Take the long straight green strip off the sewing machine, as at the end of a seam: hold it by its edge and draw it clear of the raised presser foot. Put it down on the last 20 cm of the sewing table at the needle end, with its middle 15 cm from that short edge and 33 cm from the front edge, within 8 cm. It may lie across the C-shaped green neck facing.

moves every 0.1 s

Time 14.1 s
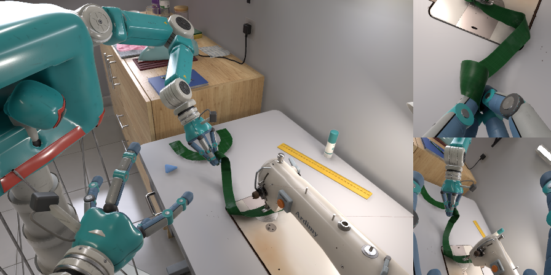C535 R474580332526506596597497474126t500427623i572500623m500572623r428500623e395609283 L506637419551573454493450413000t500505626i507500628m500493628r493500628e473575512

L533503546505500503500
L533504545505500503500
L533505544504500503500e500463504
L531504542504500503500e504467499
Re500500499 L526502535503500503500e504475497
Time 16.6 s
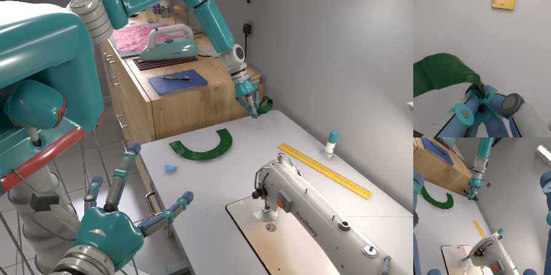C535 R474580332526507596597497474126t500427623i572500623m500572623r428500623e395608283 L542640485541585467499464407000t500505626i507500628m500493628r494500628e478536508

hold
hold
hold
hold
hold
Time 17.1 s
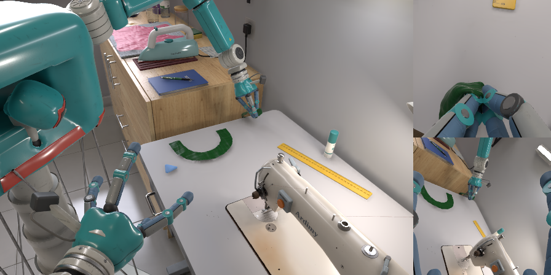C535 R474580332526507596597497474126t500427623i572500623m500572623r428500623e395608283 L542640485541585467499464407000t500505626i507500628m500493628r494500628e478536508

hold
hold
hold
hold
hold
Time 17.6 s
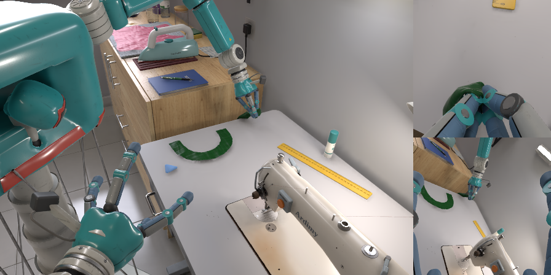C535 R474580332526507596597497474126t500427623i572500623m500572623r428500623e395608283 L542640485541585467499464407000t500505626i507500628m500493628r494500628e478536508

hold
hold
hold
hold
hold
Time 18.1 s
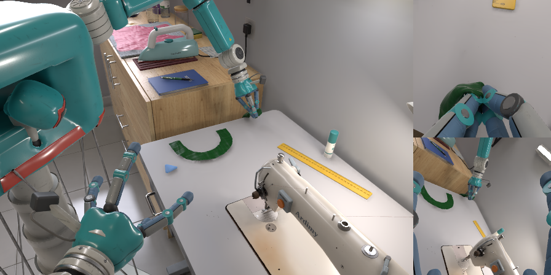C535 R474580332526507596597497474126t500427623i572500623m500572623r428500623e395608283 L542640485541585467499464407000t500505626i507500628m500493628r494500628e478536508

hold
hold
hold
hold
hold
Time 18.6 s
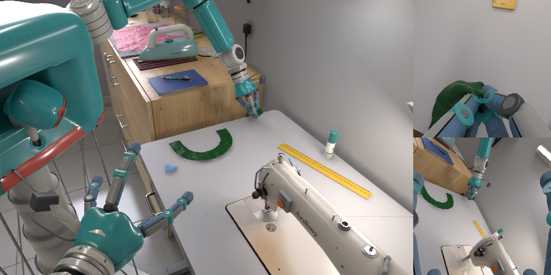C535 R474580332526507596597497474126t500427623i572500623m500572623r428500623e395608283 L542640485541585467499464407000t500505626i507500628m500493628r494500628e478536508

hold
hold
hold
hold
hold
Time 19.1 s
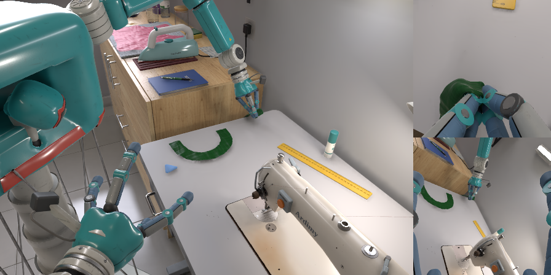C535 R474580332526507596597497474126t500427623i572500623m500572623r428500623e395608283 L542640485541585467499464407000t500505625i507500628m500493628r494500628e478536508

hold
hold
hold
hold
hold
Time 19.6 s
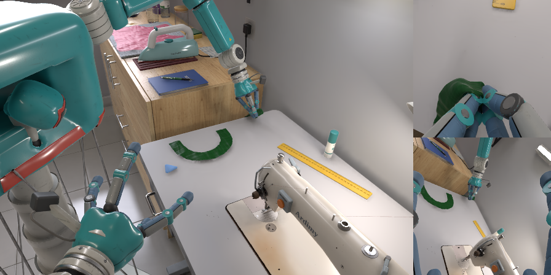C535 R474580332526507596597497474126t500427623i572500623m500572623r428500623e395608283 L542640485541585467499464407000t500505625i507500628m500493628r494500628e478536508

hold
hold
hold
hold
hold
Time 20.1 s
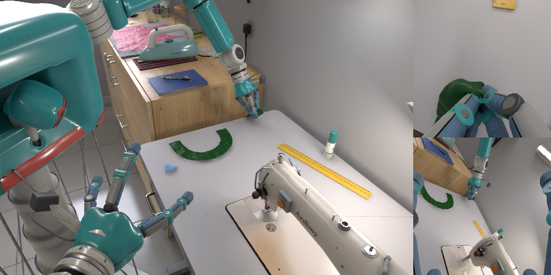C535 R474580332526507596597497474126t500427623i572500623m500572623r428500623e395608283 L542640485541585467499464407000t500505625i507500628m500493628r494500628e478536508

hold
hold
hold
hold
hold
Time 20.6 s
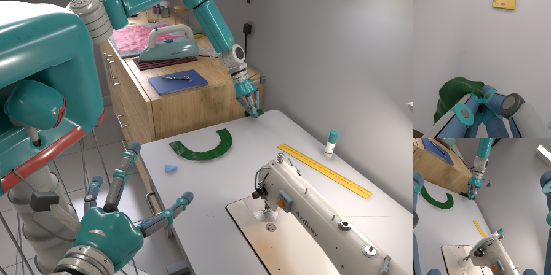C535 R474580332526507596597497474126t500427623i572500623m500572623r428500623e395608283 L542640485541585467499464407000t500505625i507500628m500493628r494500628e478536508

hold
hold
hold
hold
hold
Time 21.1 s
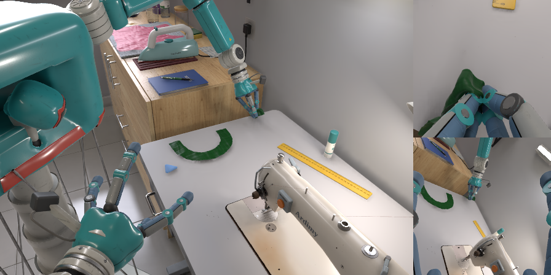C535 R474580332526507596597497474126t500427623i572500623m500572623r428500623e395608283 L542640485541585467499464407000t500505625i507500628m500493628r494500628e478536508

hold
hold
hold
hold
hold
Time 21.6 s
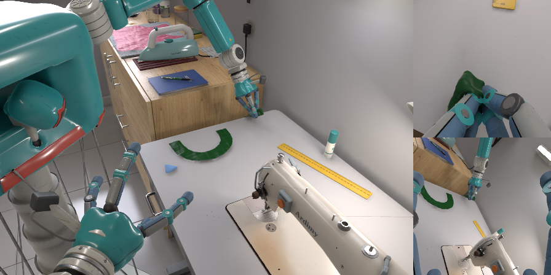C535 R474580332526507596597497474126t500427623i572500623m500572623r428500623e395608283 L542640485541585467499464407000t500505625i507500628m500493628r494500628e478536508

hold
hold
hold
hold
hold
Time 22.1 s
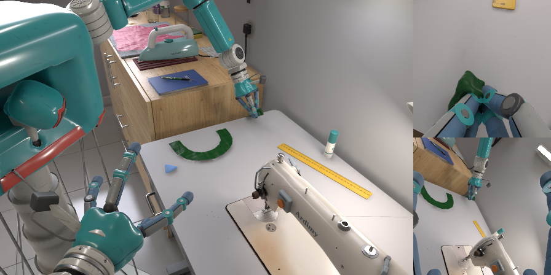C535 R474580332526507596597497474126t500427623i572500623m500572623r428500623e395608283 L542640485541585467499464407000t500505625i507500628m500493628r494500628e478536508

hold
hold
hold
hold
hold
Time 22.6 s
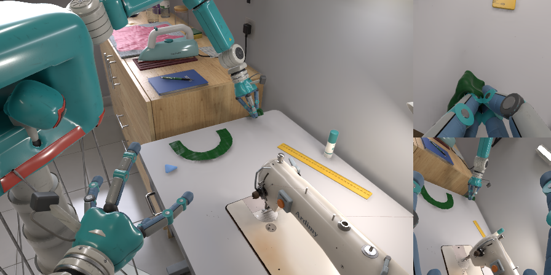C535 R474580332526507596597497474126t500427623i572500623m500572623r428500623e395608283 L542640485541585467499464407000t500505625i507500628m500493628r494500628e478536508

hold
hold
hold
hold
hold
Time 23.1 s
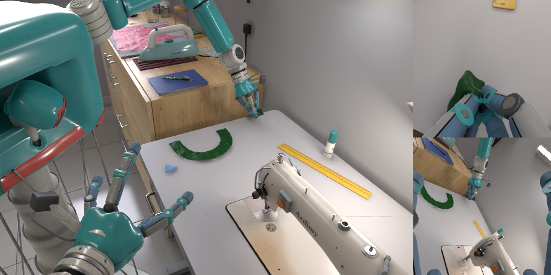C535 R474580332526507596597497474126t500427623i572500623m500572623r428500623e395608283 L542640485541585467499464407000t500505625i507500628m500493628r494500628e478536508

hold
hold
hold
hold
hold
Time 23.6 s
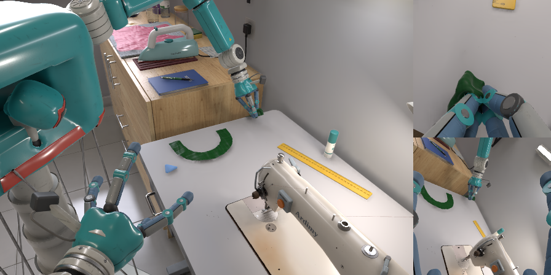C535 R474580332526507596597497474126t500427623i572500623m500572623r428500623e395608283 L542640485541585467499464407000t500505625i507500628m500493628r494500628e478536508

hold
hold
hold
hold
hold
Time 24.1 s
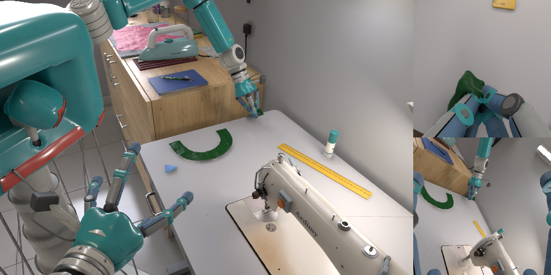C535 R474580332526507596597497474126t500427623i572500623m500572623r428500623e395608283 L542640485541585467499464407000t500505625i507500628m500493628r494500628e478536508

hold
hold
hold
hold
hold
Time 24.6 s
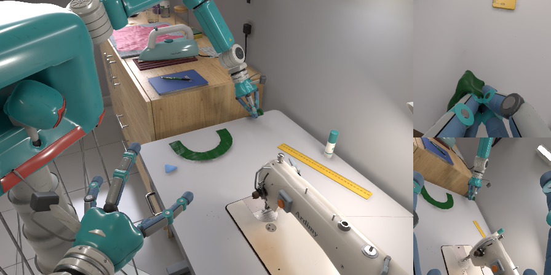C535 R474580332526507596597497474126t500427623i572500623m500572623r428500623e395608283 L542640485541585467499464407000t500505625i507500628m500493628r494500628e478536508

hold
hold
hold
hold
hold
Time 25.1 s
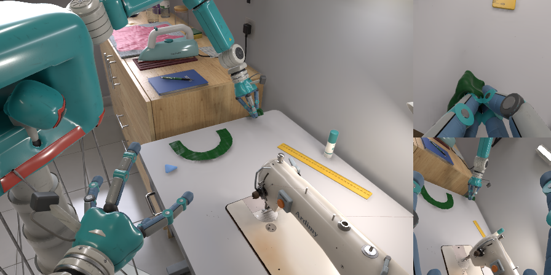C535 R474580332526507596597497474126t500427623i572500623m500572623r428500623e395608283 L542640485541585467499464407000t500505625i507500628m500493628r494500628e478536508

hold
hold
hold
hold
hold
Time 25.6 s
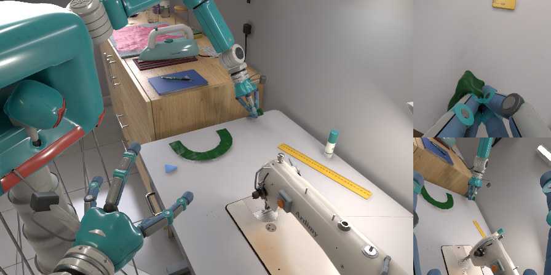C535 R474580332526507596597497474126t500427623i572500623m500572623r428500623e395608283 L542640485541585467499464407000t500505625i507500628m500493628r494500628e478536508

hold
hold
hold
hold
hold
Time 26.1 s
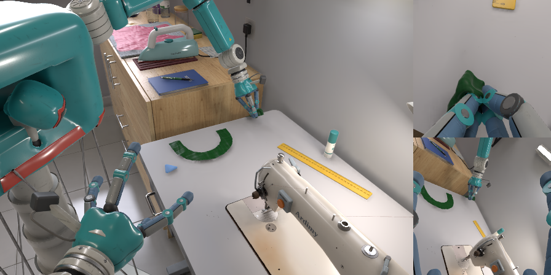C535 R474580332526507596597497474126t500427623i572500623m500572623r428500623e395608283 L542640485541585467499464407000t500505625i507500628m500493628r494500628e478536508

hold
L501493499499501499500
L503486498498502498500
L506476496496504497500
L509466494495506495500e486492510
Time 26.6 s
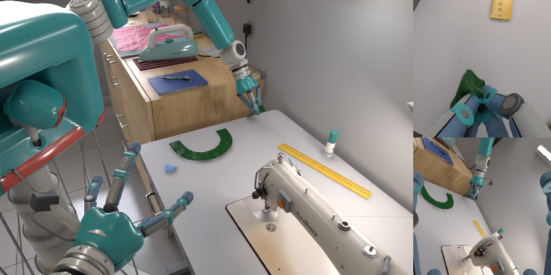C535 R474580332526507596597497474126t500427623i572500623m500572623r428500623e395608283 L543636484541584464496462407000t500505625i507500628m500493628r494500628e476534510

L512458493494507494500e483494513
L514452492494508494500e482495513
L516448491495508494500e484498512
L515448490496507494500e486498510
L515449491497507493500e489498507
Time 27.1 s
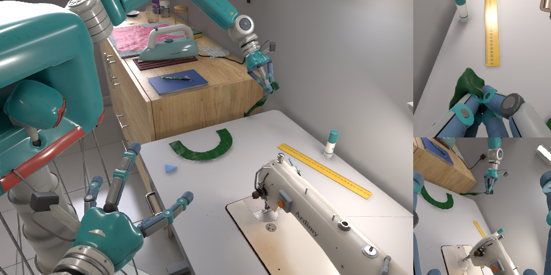C535 R474580332526507596597497474126t500427623i572500623m500572623r428500623e395608283 L552610479544574450478454414000t500505625i507500628m500493628r494500628e467532516

L515450490498507493500e493498504
L515449491498505494500
L514450490499504495500
L513455491500502495500
L511462492500501496500
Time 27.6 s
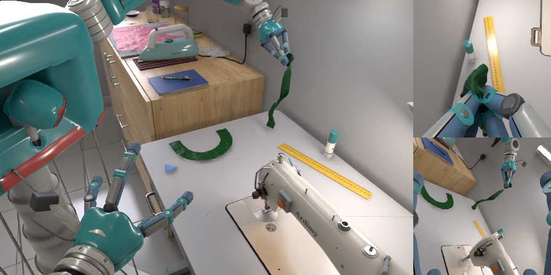C535 R474580332526507596597497474126t500427623i572500623m500572623r428500623e395608283 L560584473548568444466456417000t500505625i507500628m500493628r494500628e465530517

L507472495
L504482497500500499500
L502491499
hold
hold
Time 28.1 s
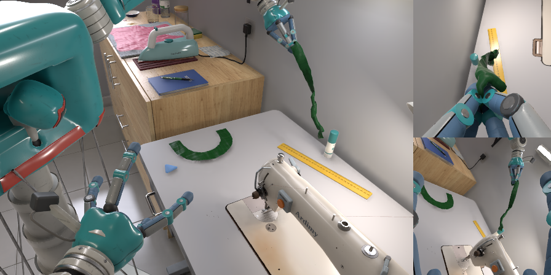C535 R474580332526507596597497474126t500427623i572500623m500572623r428500623e395608283 L562576472549567444465456417000t500505625i507500628m500493628r494500628e466529516

L499499500
hold
hold
hold
hold
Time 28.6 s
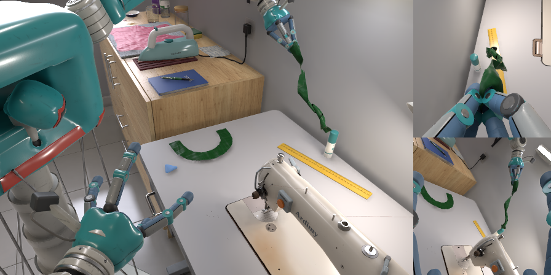C535 R474580332526507596597497474126t500427623i572500623m500572623r428500623e395608283 L562576472549567444465456417000t500505625i507500628m500493628r494500628e466529516

hold
hold
hold
hold
hold
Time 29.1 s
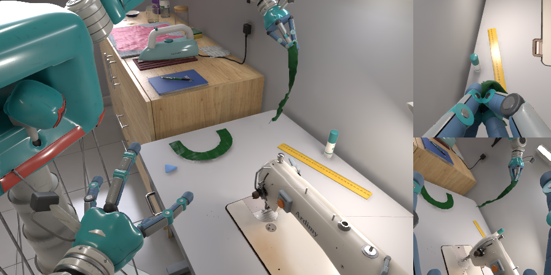C535 R474580332526507596597497474126t500427623i572500623m500572623r428500623e395608283 L562576472549567444465456417000t500505625i507500628m500493628r494500628e466529516

hold
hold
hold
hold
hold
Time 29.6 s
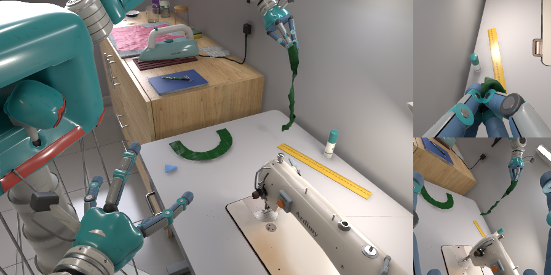C535 R474580332526507596597497474126t500427623i572500623m500572623r428500623e395608283 L562576472549567444465456417000t500505625i507500628m500493628r494500628e466529516

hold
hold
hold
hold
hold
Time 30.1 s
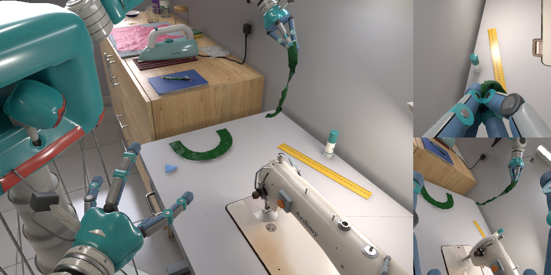C535 R474580332526507596597497474126t500427623i572500623m500572623r428500623e395608283 L562576472549567444465456417000t500505625i507500628m500493628r494500628e466529516

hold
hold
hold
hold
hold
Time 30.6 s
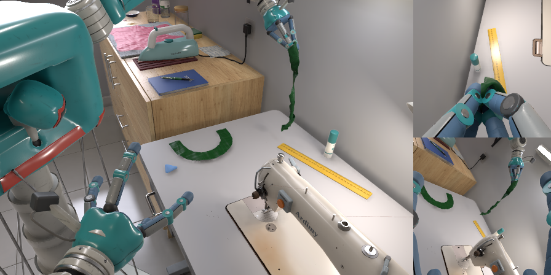C535 R474580332526507596597497474126t500427623i572500623m500572623r428500623e395608283 L562576472549567444465456417000t500505625i507500628m500493628r494500628e466529516

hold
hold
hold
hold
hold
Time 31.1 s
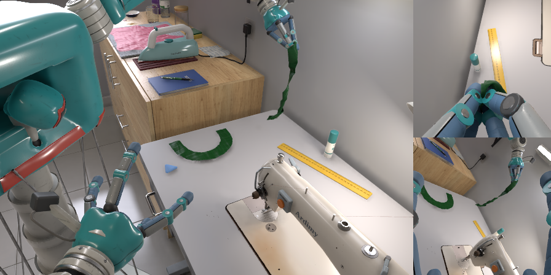C535 R474580332526507596597497474126t500427623i572500623m500572623r428500623e395608283 L562576472549567444465456417000t500505625i507500628m500493628r494500628e466529516

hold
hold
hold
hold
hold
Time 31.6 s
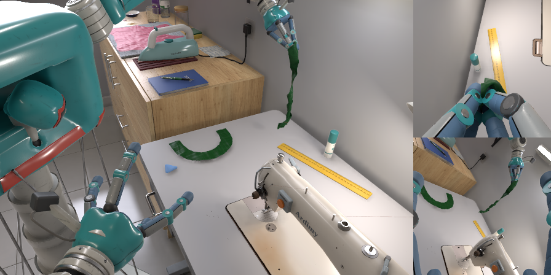C535 R474580332526507596597497474126t500427623i572500623m500572623r428500623e395608283 L562576472549567444465456417000t500505625i507500628m500493628r494500628e466529516

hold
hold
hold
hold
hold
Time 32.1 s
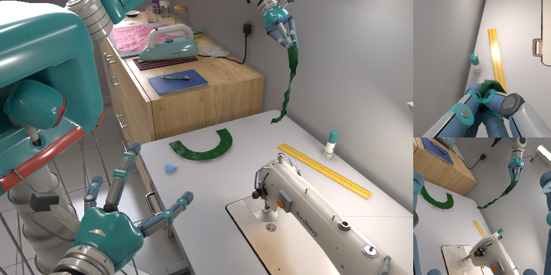C535 R474580332526507596597497474126t500427623i572500623m500572623r428500623e395608283 L562576472549567444465456417000t500505625i507500628m500493628r494500628e466529516

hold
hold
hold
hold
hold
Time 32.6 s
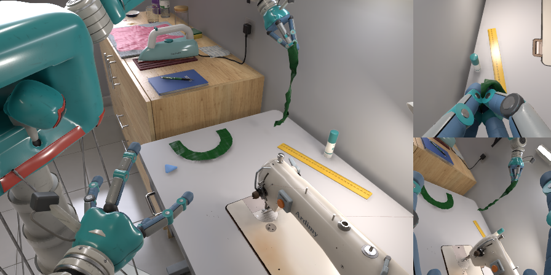C535 R474580332526507596597497474126t500427623i572500623m500572623r428500623e395608283 L562576472549567444465456417000t500505625i507500628m500493628r494500628e466529516

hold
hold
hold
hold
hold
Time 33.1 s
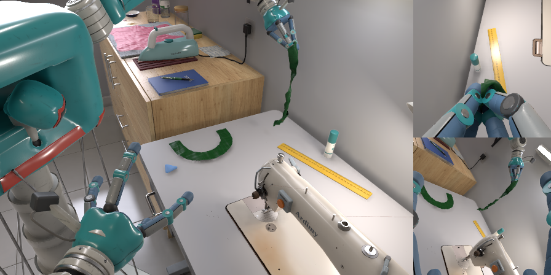C535 R474580332526507596597497474126t500427623i572500623m500572623r428500623e395608283 L562576472549567444465456417000t500505625i507500628m500493628r494500628e466529516

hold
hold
L497503501501500499500
L495508501
L490517501502500499500
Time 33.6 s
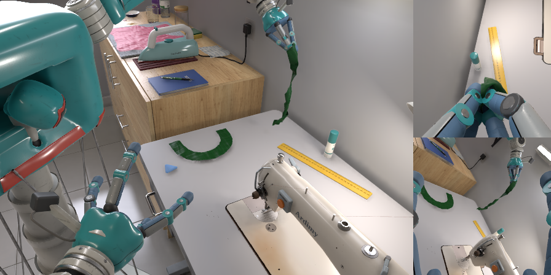C535 R474580332526507596597497474126t500427623i572500623m500572623r428500623e395608283 L561578472549567445465457417000t500505625i507500628m500493628r494500628e465529516

L485524501504500499500
L479532499504501500500
L474536496504503501500
L469538493504504502500
L466538489504505503500
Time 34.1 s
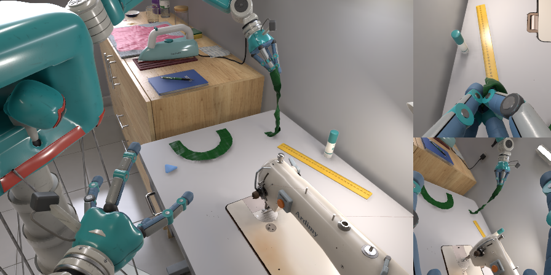C535 R474580332526507596597497474126t500427623i572500623m500572623r428500623e395608283 L550595470547571448462463415000t500505625i507500628m500493628r494500628e461531520

L464536486504507504500
L463536484504508504500
L463536484503508505500
L463536484503509506500
L463535484504510506500
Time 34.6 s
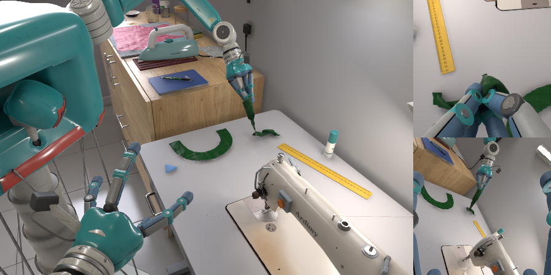C535 R474580332526507596597497474126t500427623i572500623m500572623r428500623e395608283 L530616462533578447454465419000t500505625i507500628m500494628r494500628e461532520

L463535484504510505500
L464535484503509505500
L463536484503509504500
L464535485503510503500
L465533485503510502500
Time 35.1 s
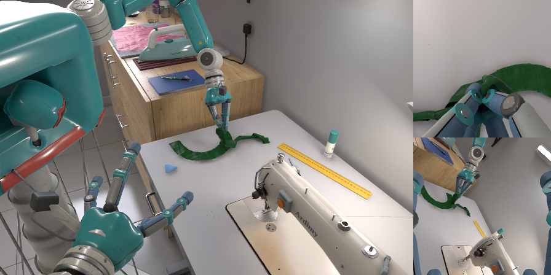C535 R474580332526507596597497474126t500427623i572500623m500572623r428500623e395608283 L512634454519583448444466425000t500505625i507500628m500494628r494500628e469536516

L470529487502508500500
L477522490501506499500
L483514493500504499500
L489508496
L495503498500501500500
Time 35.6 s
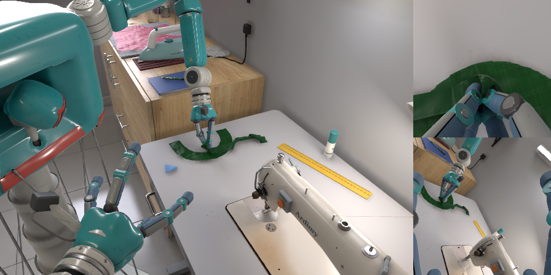C535 R474580332526507596597497474126t500427623i572500623m500572623r428500623e395608283 L499647448513584448435468431000t500505625i507500628m500494628r494500628e478539509

hold
hold
hold
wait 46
L499498500
L499497500t500486490i474500485m500525485r524500485
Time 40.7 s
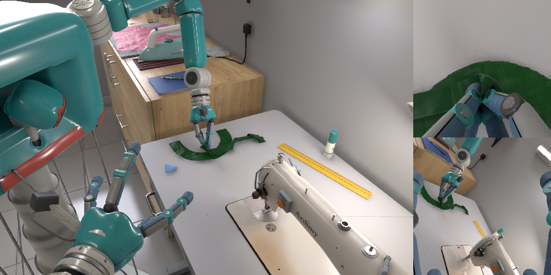C535 R474580332526507596597497474126t500427623i572500623m500572623r428500623e395608283 L499647448513584448435468432000t500505625i507500628m500493628r494500628e479539509

L499496500t500506498i496500495m500503495r503500495
Lt500521499i520500498m500481497r480500497
L500497500t500521499i524500495m500476495r475500495
L500496500t500521499i524500495m500475494r474500495
L499494501500501500500t500509499i513500497m500486498r486500498
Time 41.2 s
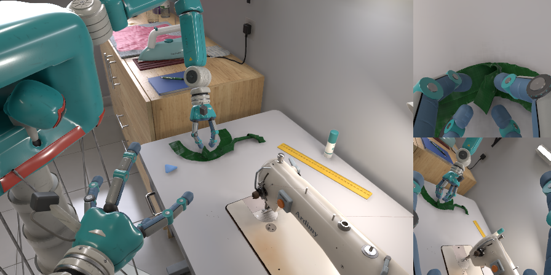C535 R474580332526507596597497474126t500427623i572500623m500572623r428500623e395608283 L499646448513584448435468432033t500524624i522500625m500478624r478500624e478538509

L498493502i505500499m500495500r495500500
L498489503500502500500r500500501
L499484504500502500500t500499500i499500501m500501501
L499478507500502500500
L500472509r501500500
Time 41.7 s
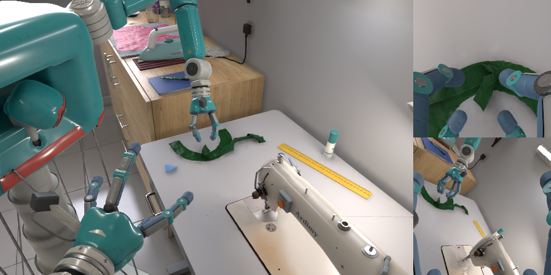C535 R474580332526507596597497474126t500427623i572500623m500572623r428500623e395608283 L498639450511585448433468434047t500530623i530500623m500470623r469500623e471536515

L502467514499498500500
L504464516499496500500
L504463518
L504466516500498500500e466496514
L503474512e477496508
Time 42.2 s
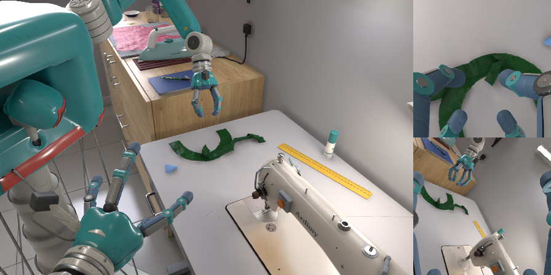C535 R474580332526507596597497474126t500427623i572500623m500572623r428500623e395608283 L500622458513584448436467431046t500530623i529500623m500470623r470500623e451533525

L502484508
L501492504
hold
hold
hold
